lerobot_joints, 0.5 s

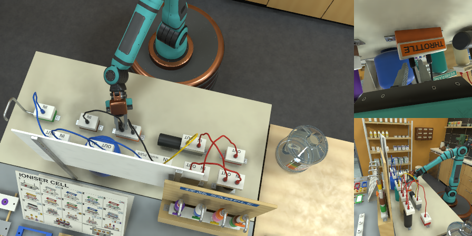R joints 6 -4 130 100 36 -120, 707 57 857, 77 49 -40, -54 84 1, 27. Base. Camera 1116 418 2494, -32 -10 -94, -43 90 5
{"j1.pos": 6.4, "j2.pos": -3.9, "j3.pos": 130.1, "j4.pos": 100.1, "j5.pos": 35.8, "j6.pos": -119.8, "grip.pos": 24, "forward.pos": 0.0, "left.pos": 0.0, "turn_left.pos": 0.0}

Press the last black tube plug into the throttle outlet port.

{"j1.pos": 9.7, "j2.pos": -13.4, "j3.pos": 130.9, "j4.pos": 85.3, "j5.pos": 37.1, "j6.pos": -101.7, "grip.pos": 24, "forward.pos": -0.1, "left.pos": 0.0, "turn_left.pos": 0.0}
